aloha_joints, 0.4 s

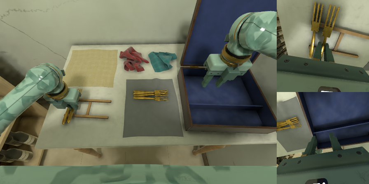R joints 69 57 -65 118 119 -121 98, 418 -268 169, 0 0 -100, -1 -100 0, 40. L joints 24 46 -33 116 92 -125 83, 384 283 38, 0 1 -100, -5 -100 -1, 9. Torso joints 344. Base. Head 0 58. Camera 133 0 565, 53 0 -85, 0 -100 0
[0.422, 0.799, -0.571, 2.018, 1.612, -2.188, 1.445, 0.08, 1.196, 1.001, -1.129, 2.056, 2.077, -2.112, 1.716, 0.37, 0.344, 0.000, 0.000, 0.000, 0.001, 1.013]

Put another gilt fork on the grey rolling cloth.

[0.451, 0.804, -0.586, 2.033, 1.651, -2.209, 1.314, 0.07, 1.196, 1.000, -1.129, 2.056, 2.077, -2.112, 1.716, 0.37, 0.344, 0.000, 0.000, 0.000, 0.001, 1.012]
